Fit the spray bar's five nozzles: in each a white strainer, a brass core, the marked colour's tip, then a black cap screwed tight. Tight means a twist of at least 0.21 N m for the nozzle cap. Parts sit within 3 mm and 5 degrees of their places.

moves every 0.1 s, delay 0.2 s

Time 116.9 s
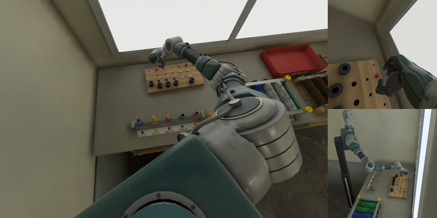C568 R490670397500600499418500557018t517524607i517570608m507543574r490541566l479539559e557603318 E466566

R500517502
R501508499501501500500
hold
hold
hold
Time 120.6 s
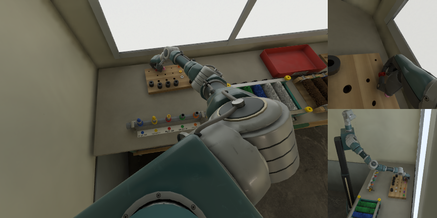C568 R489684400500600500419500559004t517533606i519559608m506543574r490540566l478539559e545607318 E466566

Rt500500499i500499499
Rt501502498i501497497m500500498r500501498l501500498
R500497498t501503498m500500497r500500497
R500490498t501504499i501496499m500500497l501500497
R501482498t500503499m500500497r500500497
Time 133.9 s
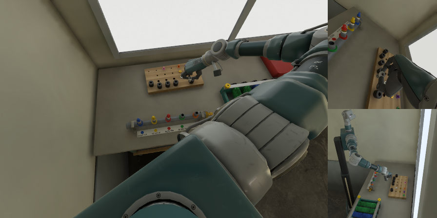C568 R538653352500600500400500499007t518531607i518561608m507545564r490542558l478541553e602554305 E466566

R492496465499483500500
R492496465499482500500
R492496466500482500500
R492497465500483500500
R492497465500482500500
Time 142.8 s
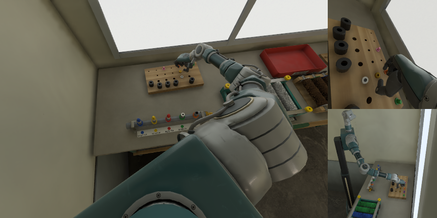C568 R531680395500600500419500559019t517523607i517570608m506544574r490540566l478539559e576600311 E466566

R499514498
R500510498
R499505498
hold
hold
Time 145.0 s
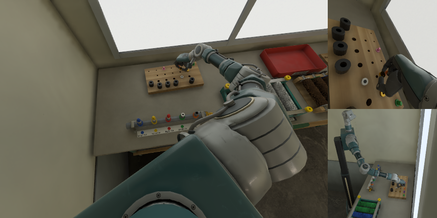C568 R531672394500600500419500559007t518531606i518561608m507544568r490540561l479540555e580596310 E466566

R498472460m500500497r500501498l500501498
R497483450e533460488
R496490446500499500500
R496494445t499502499m500501499r500501499
R496495445
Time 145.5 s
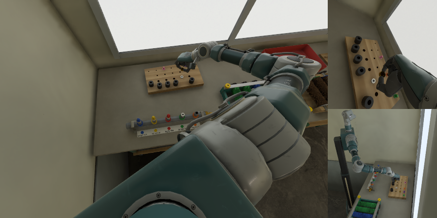C568 R530661371501600501419500559007t518531606i518561608m506544565r490541558l478541553e598576305 E466566

R497495450
R497496457
R497497464
R498496466
R499496464
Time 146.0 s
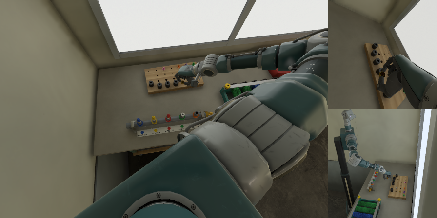C568 R530659351501600501419500559007t517531607i518561608m506545564r490542558l478541553e602556305 E466566

R499496463
R500496463499500500500
R500496457
R500496450
R498497446
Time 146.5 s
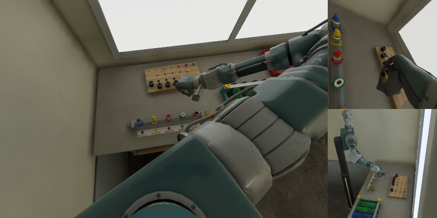C568 R529657331501600500419500559007t517531607i518561608m506545564r490542558l478541553e603547304 E466566

R498500448
R498511461
R498522476
R499524489500500500500
R500519496
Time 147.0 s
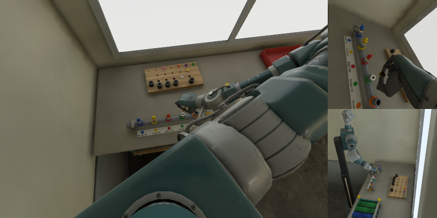C568 R528662309500600500419500559007t517531607i518561608m506545564r490542558l478541553e603551304 E466566

R500511499500500500500
hold
hold
R499499499
hold
hold
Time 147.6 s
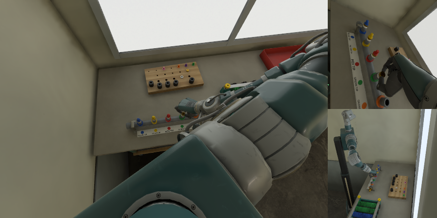C568 R528666308500600500419500559007t517531607i518561608m506545564r490542558l478541553e603556303 E466566

hold
R498500500
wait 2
R499500499
Ri500495497l500500499
R499501499501500500500
R500502500502500499500
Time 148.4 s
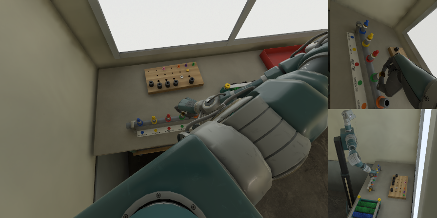C568 R528666309500600500419500559007t517531607i518561608m506545564r490542558l478541552e603557303 E466566

R500503501503500499500
hold
R499502499
R499502499
R499503499
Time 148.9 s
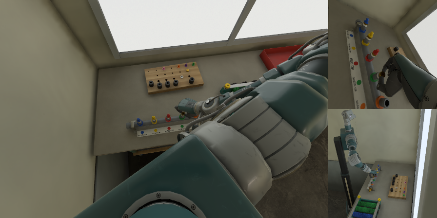C568 R528668309501600503419499559007t517531607i518561608m506545564r490542558l478541552e603558303 E466566

R499503499
R499503499
hold
hold
R499500499500501500500t500501499i501496498
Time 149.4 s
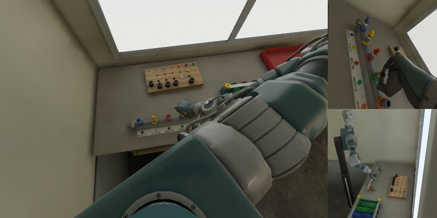C568 R528669309501600503419499559007t517531607i518561608m506545564r490542558l478541552e603560303 E466566

Ri500498500
R499500499500501500500t500499500i500501500
hold
Rt500498500i500502499
Rt500497501i500502500
R499499500t499494501i499506500m500500501r500500501l500500501
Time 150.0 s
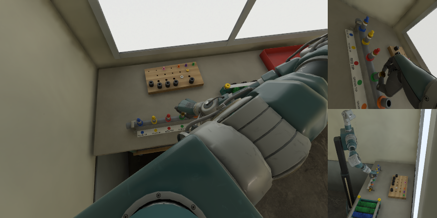C568 R528669309501600503420499560009t517530607i518563608m506545564r490542558l478541552e603560303 E466566

R499497500t499494500i499507500m500499505r500500502l500499504
R499490499i499505500m500499507r500497504l500499503
R499483500500499500500t500499499m500499507r500497504
R501475507500500500500m500500505r500498504l501499503
R504472516500503500500m500500503r500500502
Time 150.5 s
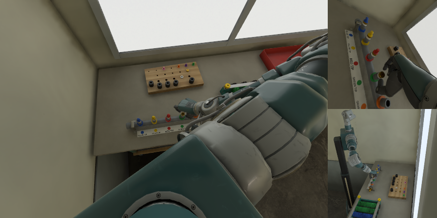C568 R528666309501600503420499560019t517523607i517570608m506544570r490540561l478540555e603556303 E466566

R508481532500507500500m500500502r500500502l501499503
R511494546500511500500
R514502553499512500500r500501501l500500502
R514504554499512500500r500501501
R513504553500512500500
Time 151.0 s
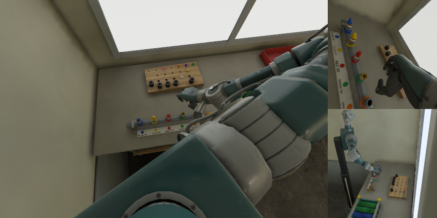C568 R533658326501600502427499569018t517524606i517570608m506543574r490539564l479539558e603546304 E466566

R513504552501512500500r500501501
R514504553501512500500
R514505553500512500500
R514504553500512500500
R514504553500512501500
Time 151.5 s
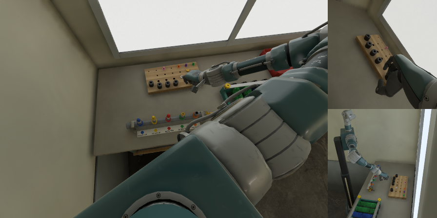C568 R541661354501600501444500583018t517524606i517570608m506543574r490540566l479539560e603553304 E466566

R514504553501512501500
R514504552501512500500
R515504551500512500500e486529510
R515505552500513500500
R515506553501513500500
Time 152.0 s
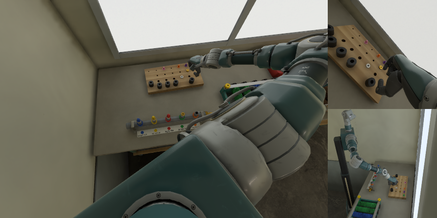C568 R549664383500600500463500593018t517524606i517570608m506543574r490540566l479539560e598569307 E466566

R514510549501512500500
R512518539501509500500
R508526527500507500500
R505525513
R502519503
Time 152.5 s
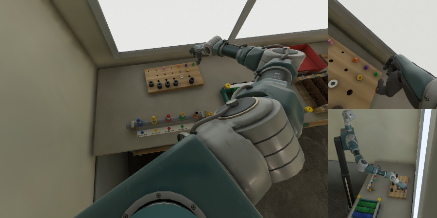C568 R556671408499600500482500598018t517524606i517570608m506543574r490540566l479539560e583585315 E466566

R501510498
hold
hold
hold
hold
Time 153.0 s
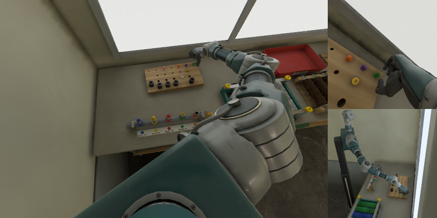C568 R557678411500600500484500599018t517524606i517570608m506543574r490540566l479539560e579589316 E466566

hold
R499498497
R499497496
hold
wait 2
R498503499t500503500i500497500
